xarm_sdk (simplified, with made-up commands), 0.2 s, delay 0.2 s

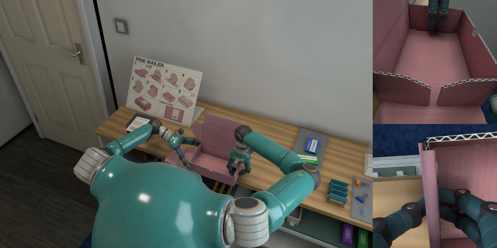R 463 -109 845, -1 -1 -100, 1 100 -1, 4, tips 0 -11 143, 12 10 145, -12 10 144. L 468 97 866, -4 -92 -38, -100 2 5, 126, tips 0 81 142, 12 -78 144, -12 -77 145. Base. Camera -424 -283 1890, 68 33 -65, 42 -91 -1
right.set_servo_cartesian([463.2, -109.4, 845.4, -179.6, -0.5, 179.2])
right.set_gripper_position(25)
right.move_thumb(0.0, -10.8, 142.9)
right.move_index(11.5, 9.7, 144.6)
right.move_middle(-11.5, 10.2, 144.0)
left.set_servo_cartesian([468.1, 97.2, 866.3, 172.4, -67.2, -84.0])
left.set_gripper_position(850)
left.move_thumb(0.0, 81.2, 141.9)
left.move_index(11.5, -77.7, 144.4)
left.move_middle(-11.5, -77.0, 145.0)
base.move(0.0, 0.0, 0.0)

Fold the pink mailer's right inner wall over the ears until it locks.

right.set_servo_cartesian([463.1, -109.4, 844.2, -179.6, -0.5, 179.2])
right.set_gripper_position(65)
right.move_thumb(0.0, -14.3, 143.1)
right.move_index(11.5, 12.9, 144.8)
right.move_middle(-11.5, 13.8, 144.3)
left.set_servo_cartesian([469.0, 97.2, 867.6, 172.6, -67.3, -84.2])
left.move_thumb(0.0, 80.7, 141.8)
left.move_index(11.5, -81.2, 142.4)
left.move_middle(-11.5, -80.9, 143.0)
base.move(0.0, 0.1, 0.0)
